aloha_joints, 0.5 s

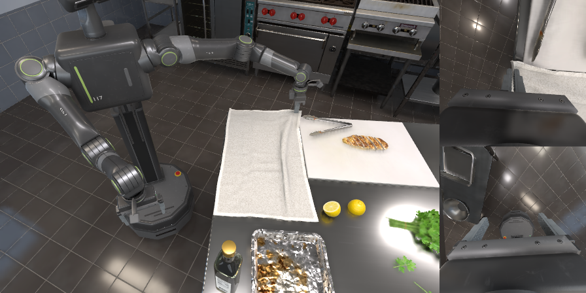R joints 54 -17 64 -5 -116 22, 601 8 71, 0 0 -100, 0 -100 0, 110. L joints -11 81 49 89 -72 19, 268 813 36, 3 7 -100, 90 -44 0, 4. Torso joints 766. Camera 1060 115 834, -64 23 -73, 35 94 -1
[-0.189, 1.422, 0.853, 1.556, -1.260, 0.339, 0.04, 0.937, -0.289, 1.125, -0.091, -2.020, 0.389, 1.00, 0.766]

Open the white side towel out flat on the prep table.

[-0.165, 1.400, 0.839, 1.530, -1.270, 0.328, 0.00, 0.938, -0.289, 1.123, -0.091, -2.019, 0.389, 1.00, 0.766]
